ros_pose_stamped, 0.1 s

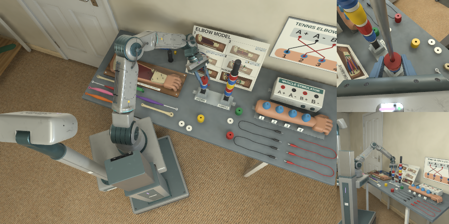R 246 -473 178, -68 -20 -71, -28 96 0, 39. Base. Camera -359 -167 1324, 39 -5 -92, -30 -95 -8
pose: {position: {x: 0.2458, y: -0.4725, z: 0.1780}, orientation: {x: 0.130, y: -0.915, z: 0.055, w: 0.377}}
gripper: {position: 0.0390}
base: {forward: 0.0000, left: 0.0000, turn_left: 0.000}

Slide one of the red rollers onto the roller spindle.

pose: {position: {x: 0.2462, y: -0.4727, z: 0.1751}, orientation: {x: 0.130, y: -0.916, z: 0.055, w: 0.377}}
gripper: {position: 0.0291}
base: {forward: -0.0003, left: 0.0000, turn_left: 0.000}
